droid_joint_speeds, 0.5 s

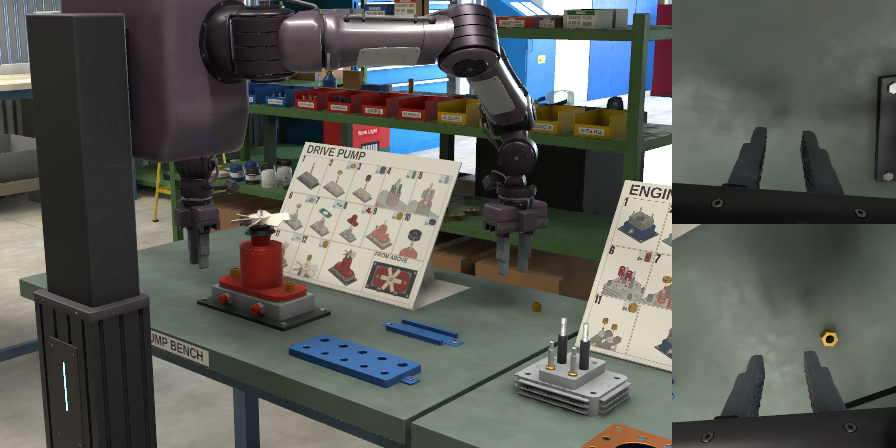R joints 93 45 -125 70 -60 13 -132, 545 -369 90, -1 0 -100, 94 -34 -1, 34. L joints 82 57 -124 126 -58 -27 -40, 285 217 52, 0 1 -100, -22 -98 -1, 29. Torso joints 810. Base. Camera -908 -1270 574, 71 66 -23, 68 -74 -1

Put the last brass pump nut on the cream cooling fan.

[-0.20, -0.39, -0.21, -0.75, 0.19, 0.42, -0.77, 0.69, 0.01, 0.00, 0.00, 0.01, -0.01, 0.00, 0.01, 0.73, -0.003, 0.000, 0.000, 0.000]
